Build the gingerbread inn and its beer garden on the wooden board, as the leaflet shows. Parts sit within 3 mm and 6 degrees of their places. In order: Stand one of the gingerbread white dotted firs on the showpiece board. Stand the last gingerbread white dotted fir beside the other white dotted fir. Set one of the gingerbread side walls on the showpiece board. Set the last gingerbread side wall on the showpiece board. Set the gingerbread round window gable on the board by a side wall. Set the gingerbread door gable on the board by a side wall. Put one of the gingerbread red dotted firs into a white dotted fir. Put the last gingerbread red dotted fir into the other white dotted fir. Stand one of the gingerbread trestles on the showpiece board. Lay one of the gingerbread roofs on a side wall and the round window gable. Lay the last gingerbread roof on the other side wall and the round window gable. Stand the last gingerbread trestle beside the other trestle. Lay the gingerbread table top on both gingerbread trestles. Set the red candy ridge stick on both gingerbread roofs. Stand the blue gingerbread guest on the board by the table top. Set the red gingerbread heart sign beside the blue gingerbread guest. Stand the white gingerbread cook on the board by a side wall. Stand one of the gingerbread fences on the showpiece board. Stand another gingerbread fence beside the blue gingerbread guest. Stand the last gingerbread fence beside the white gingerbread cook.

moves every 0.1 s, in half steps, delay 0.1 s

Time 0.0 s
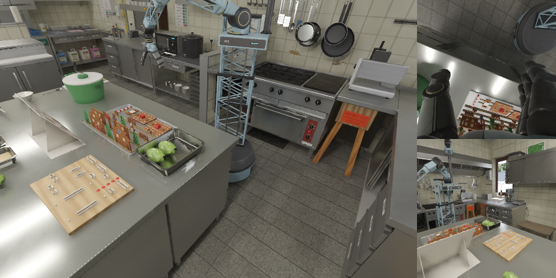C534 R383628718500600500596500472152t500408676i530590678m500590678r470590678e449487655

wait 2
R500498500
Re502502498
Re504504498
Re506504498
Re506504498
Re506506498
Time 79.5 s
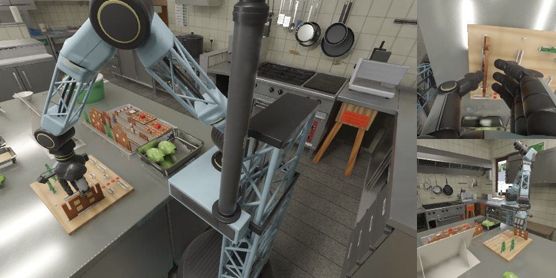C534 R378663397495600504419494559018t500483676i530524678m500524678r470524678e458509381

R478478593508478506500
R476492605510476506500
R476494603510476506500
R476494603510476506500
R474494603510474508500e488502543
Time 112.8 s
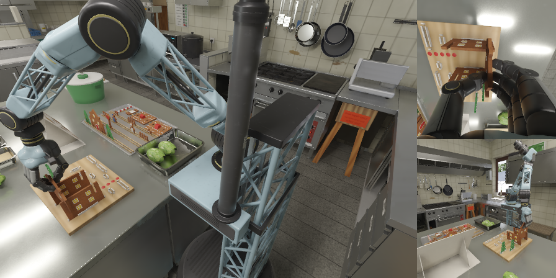C534 R358649394498600498440497420003t500491674i530518679m500517679r470517679e453513378

R500484500m500492498r500491497
R500484500t500503498i500492498m500492498r500491497
R500490500t500507497i500492497m500492497r500492497
Rt500510496i500494497m500494497
R502498500
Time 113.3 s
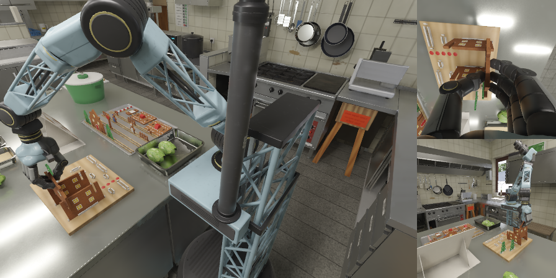C534 R358646394498600498440497420004t500487675i530514679m500514678r470514678e454512378

hold
hold
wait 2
R500502500498500498500
R500504498496500494500e488510496
R498508498496500494500e484514497
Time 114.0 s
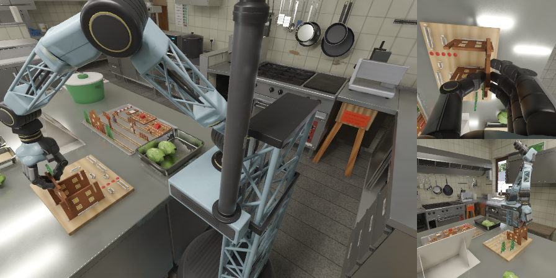C534 R358646394499600497440497420003t500488675i530515678m500514678r470514678e454512379

R498512498498500494500
R502514502
R502514502
R502512500t500505499i500501500m500501500r500501500
Rt500508498r500502500
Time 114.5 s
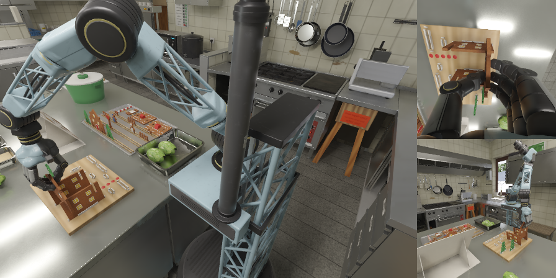C534 R358648394502600496440498420003t500488675i530515678m500514678r470514678e451515378

Rt500510498m500501501r500502500
Rt500510498i500497500m500499501
Rt500510497i500494499m500496500r500497499
Ri500493498m500492498r500494498
hold
hold
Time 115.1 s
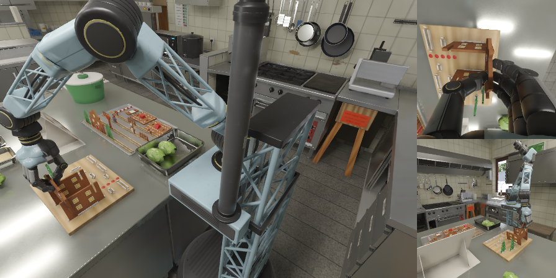C534 R358649394503600495440498420003t500491675i530518679m500517680r470518679e451515378

R500496500500500500500t500500498i500495498m500496498r500496499
R500490500t500500497i500493498m500495498r500494499
R500484500t500500496i500491496
R502484500t500503496i500491497m500494498r500494499
R502490500t500507496i500492497m500494497r500494499
Rt500511496r500495498
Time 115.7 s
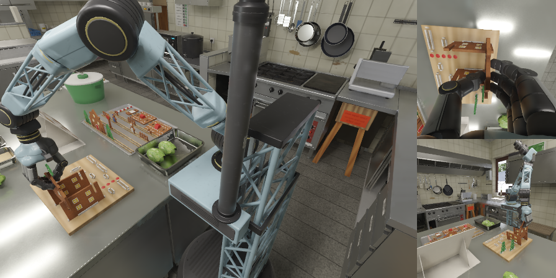C534 R358647394502600495440498420005t500487674i530514678m500515678r470514678e452514379

hold
hold
Rt500506500i500502501m500501501r500501500
Rt500507500i500503501r500501499
hold
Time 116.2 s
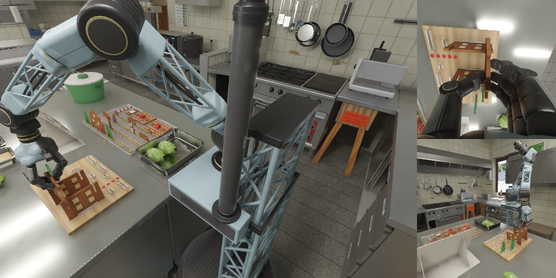C534 R358646394503600495440498420004t500488675i530516678m500516679r470516679e452514379

Rt500508499i500499500m500498499r500498498
Rt500509498i500496499m500495498r500495498
Rt500509497i500493498m500493497r500492498
hold
R500502502498502502500
R502508504t500501496i500494497m500495498r500495499
R502514506496502502500t500498497i500493497m500493497r500493498
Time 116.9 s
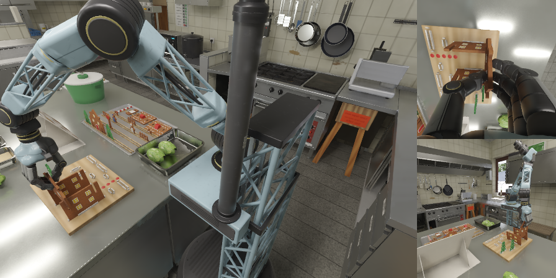C534 R358646394502600495439497421003t500491676i530517679m500517679r470517679e452514379

R502516504t500497497i500492497m500491497r500492498
R500514502498500502500t500502496i500492497m500491497
R500512500t500507496r500494498
Rt500511497i500496499m500495498r500496498
hold
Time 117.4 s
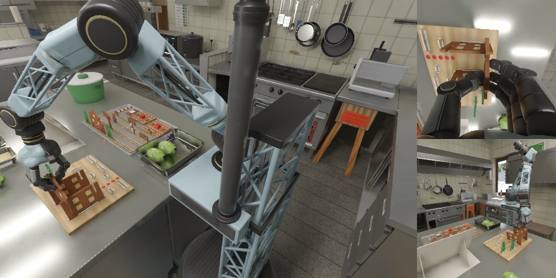C534 R358650394500600493439495421003t500486673i530512677m500512677r470513678e451514380

Ri500504503m500504502r500504501
Ri500505502m500505502r500504501
Ri500505502m500505502r500503501
Ri500501499m500501500r500499500
R500504500i500497498m500496499r500495499
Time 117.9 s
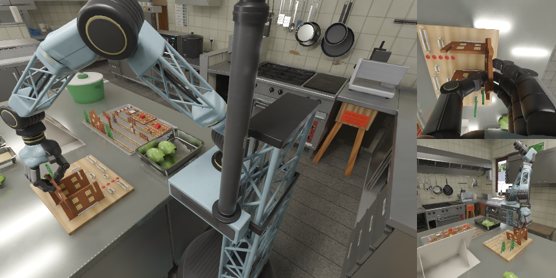C534 R358650395500600493439495421004t500491673i530519680m500519680r470519679e451514381

R500504500i500493497m500491497r500492498
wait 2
Ri500493499m500494498
R500500500i500493498m500491497r500491497
R500492500i500492498
R500486500i500491497m500491497r500491497
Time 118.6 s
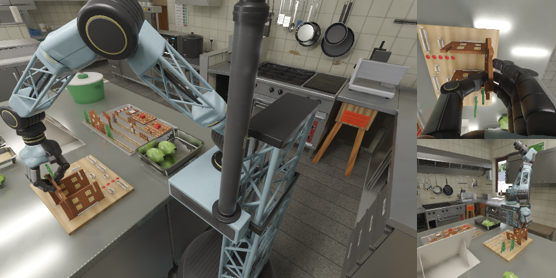C534 R358650395500600493439495421003t500491673i530517679m500517679r470517679e451514381

R500482500i500491497m500491497r500491497
R500486500
hold
hold
hold
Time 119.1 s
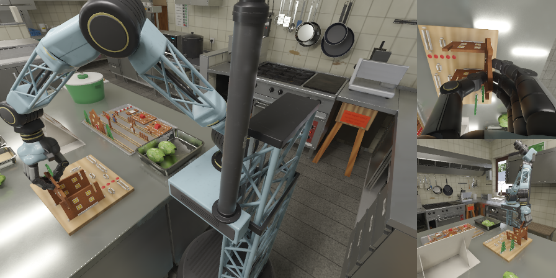C534 R358647394500600493439495421003t500490673i530516679m500516679r470516679e452513381

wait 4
R504506502500500504500
R506512502500502506500
R506516500
R502516498
R500510500
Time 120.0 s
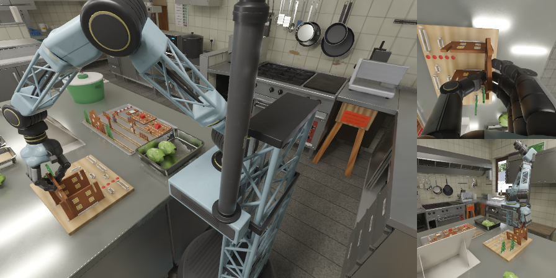C534 R359650395498600493438493422003t500490673i530516679m500516679r470516679e453513381

hold
hold
hold
hold
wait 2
R500498500e502502490
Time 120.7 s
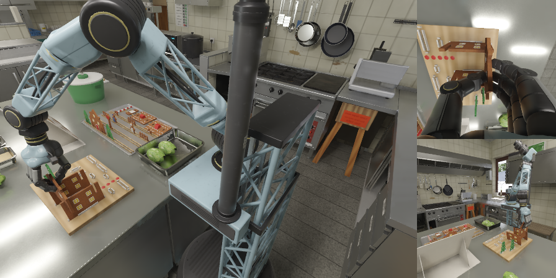C534 R359650395498600493438493422003t500490673i530516679m500516679r470516679e453513381

R500490500
R500486500
R502484502
R502490502
R500496500
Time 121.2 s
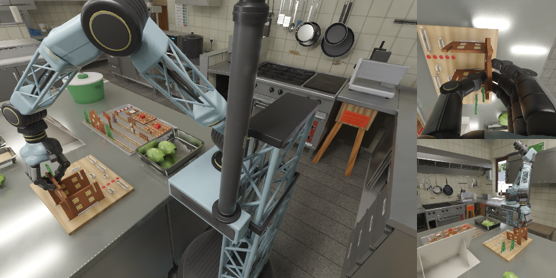C534 R359648395498600493438493422003t500490673i530516679m500516679r470516679e454512380

hold
hold
hold
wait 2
R498508500
R496516500
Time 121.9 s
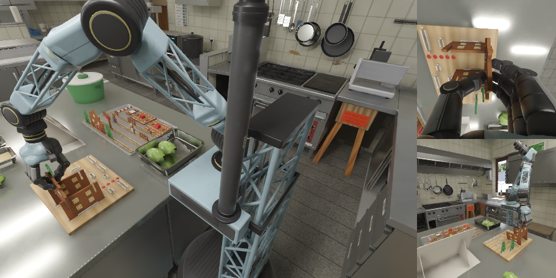C534 R359648394498600493438493422003t500490673i530516679m500516679r470516679e454512380

R498518502
R500514502
R502510500
R500510498502500498500
hold
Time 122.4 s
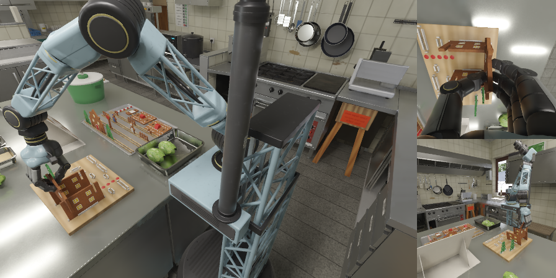C534 R358650395498600493438493422003t500490673i530516679m500516679r470516679e452513380

R502508500
hold
hold
hold
R502502500
R502494500
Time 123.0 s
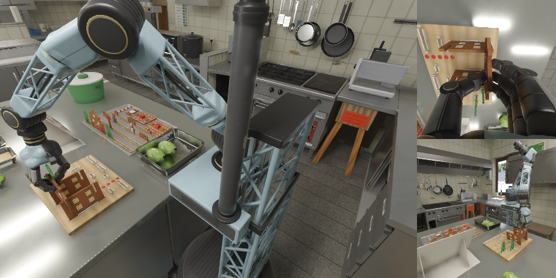C534 R358650395498600493438494422003t500490673i530516679m500516679r470516679e452514380

R502488500
R502484500
hold
hold
hold
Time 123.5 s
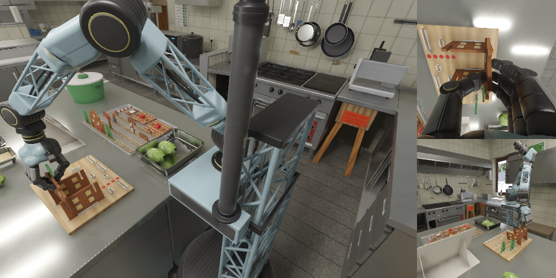C534 R359648395499600494438494422003t500489674i530515679m500516679r470516679e453513380

hold
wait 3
R500506500
R500514500498498500500
R500516500
R500514500
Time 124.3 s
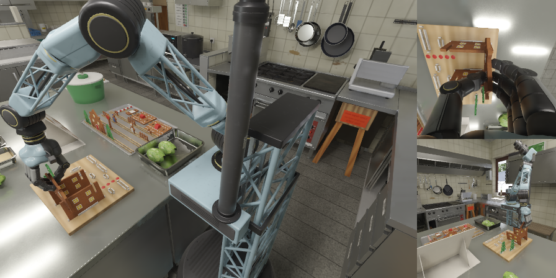C534 R358650394499600493439494421003t500489674i530516679m500516679r470516679e452513381

hold
R500510500
hold
hold
R502510498
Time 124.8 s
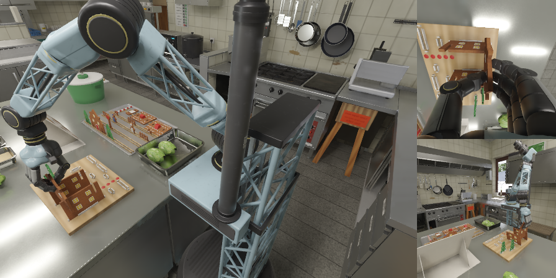C534 R358650395498600493439493421003t500490673i530515679m500516679r470516679e451514381

hold
hold
R502502500
R502494500
R502490500
R500486500
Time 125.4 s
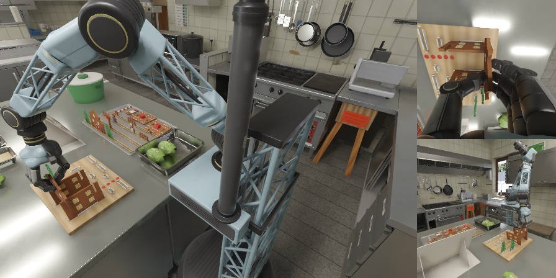C534 R358650394499600493439494421003t500489674i530515679m500516679r470516679e452513381

R500490500
hold
hold
hold
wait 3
R502506502500502502500e500502492
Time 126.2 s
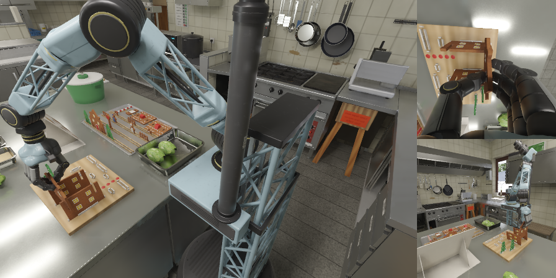C534 R358648394499600493439494421003t500489674i530515679m500516679r470516679e453513381

R502512502
R502516500500500502500
R500514500
R500510500
R500510500
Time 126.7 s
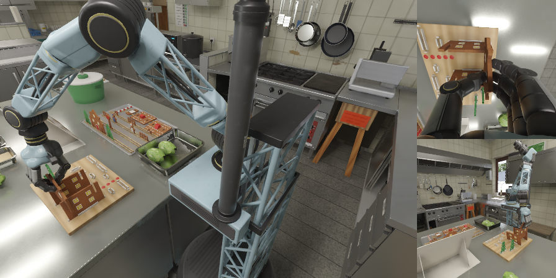C534 R358650395497600493438492422003t500490673i530515679m500516679r470516679e452513380

hold
R502510500500500500500
hold
hold
hold
R502502500
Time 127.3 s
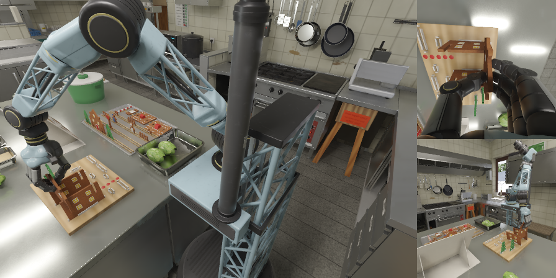C534 R358650395497600492438492422003t500490673i530515679m500515679r470516679e452513381

R502494500
R500490498
R500486500
R500490500
hold
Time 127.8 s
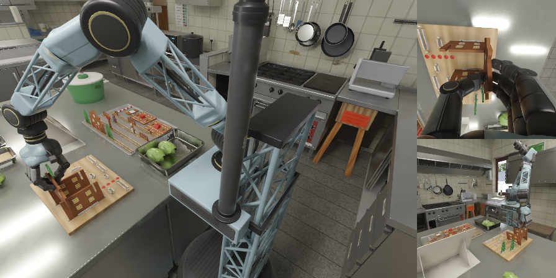C534 R358648394497600493438492422003t500489674i530515679m500515679r470516679e453512381

R500498500
hold
hold
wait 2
R496500504
R492502508498500500500
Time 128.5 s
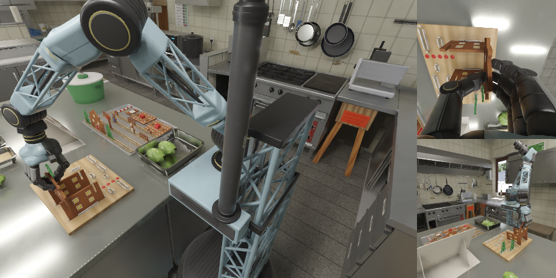C534 R358648394497600493438493422003t500489674i530515679m500515679r470516679e453512381

R492506508
R496510506
R500512502
R502512500
hold
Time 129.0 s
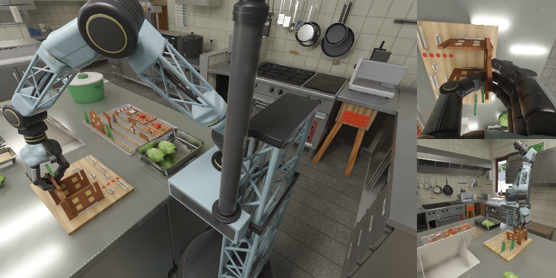C534 R357651396497600492438492422003t500489674i530515679m500515679r470516679e451514382

hold
hold
hold
hold
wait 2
R502502500
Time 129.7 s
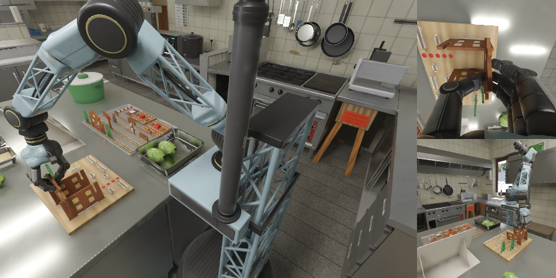C534 R357651396497600492438492422003t500489674i530515679m500515679r470516679e451514382

R502504498
R504504496500498498500
R506502496
R506502496500500500500
R506500496
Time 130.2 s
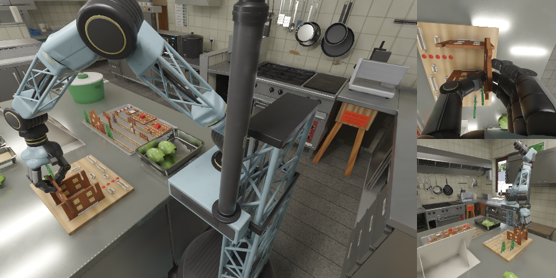C534 R358652395498600492439492421003t500489674i530515679m500515679r470515679e450514382

hold
hold
hold
hold
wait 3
R502510500
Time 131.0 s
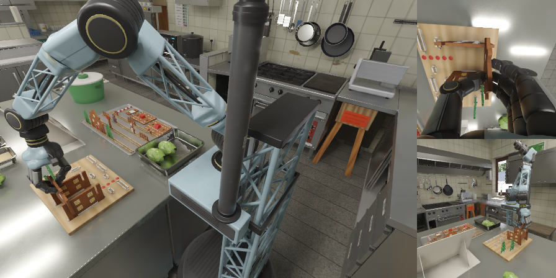C534 R358652394498600492439492421003t500489674i530515679m500515679r470515679e451514381

R502522500
R502532500e486514493
R500536500500500502500e486516491
R500530500
R502520502
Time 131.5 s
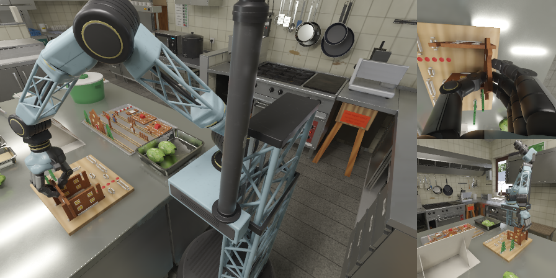C534 R359659394498600492439492421003t500489674i530515679m500515679r470515679e448517380

R502508502
hold
hold
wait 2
Rt500493500i500504499m500504499r500504499
R500500500t500493499
